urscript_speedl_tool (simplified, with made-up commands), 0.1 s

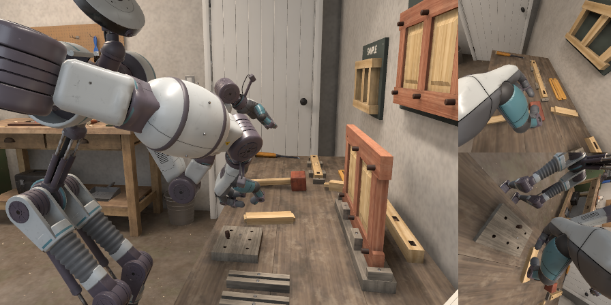R 50 346 886, 57 71 42, -80 35 49, 11, tips 24 36 133, 26 81 135, 9 54 93. L 180 208 1337, 69 68 -26, -19 -18 -97, 12, tips 24 -35 133, 26 -81 136, 9 -54 93. Base. Camera 466, -1 22 98, 100 2 0

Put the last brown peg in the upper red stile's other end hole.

right: speedl(in_tool([0.105, 0.107, -0.005, -0.29, 0.09, 0.64]), a=5)
right: rq_move(231)
right: set_thumb([0.000, 0.000, 0.000])
right: set_index([0.000, 0.000, 0.000])
right: set_middle([0.000, 0.000, 0.000])
left: speedl(in_tool([0.000, 0.000, 0.000, 0.00, 0.00, 0.00]), a=5)
left: rq_move(230)
left: set_thumb([0.000, 0.000, 0.000])
left: set_index([0.000, 0.000, 0.000])
left: set_middle([0.000, 0.000, 0.000])
set_base([0.000, 0.000, 0.00])
